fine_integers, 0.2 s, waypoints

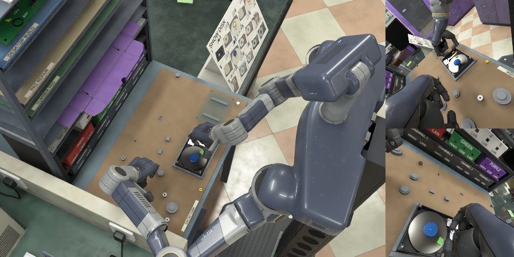R 365 -9 946, -4 4 -100, 97 -24 -5, 8, tips 17 30 106, 18 63 107, 6 44 74, -10 40 65, -22 39 59. L 468 200 984, -1 0 -100, 17 98 0, 10, tips 17 -29 106, 18 -65 107, 6 -43 74, -10 -40 66, -21 -39 60. Base. Camera 129 654 2359, 18 -45 -88, -91 -42 3
36478,-892,94612,-24294,-18985,131,824,1746,3011,10600,1788,6310,10727,640,4359,7372,-991,4009,6538,-2177,3902,5907,46795,19952,98388,-2740,-31243,-14,961,1743,-2926,10620,1758,-6451,10738,646,-4323,7420,-973,-4040,6599,-2143,-3895,5964,0,0,0

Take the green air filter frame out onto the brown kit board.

36297,-976,94212,-24675,-18419,425,951,1752,2945,10651,1795,6480,10776,629,4332,7452,-990,4006,6643,-2140,3905,5993,46809,19962,98383,-2741,-31243,-32,1025,1741,-2925,10610,1749,-6436,10728,644,-4334,7442,-975,-4043,6615,-2088,-3896,5894,18,28,10
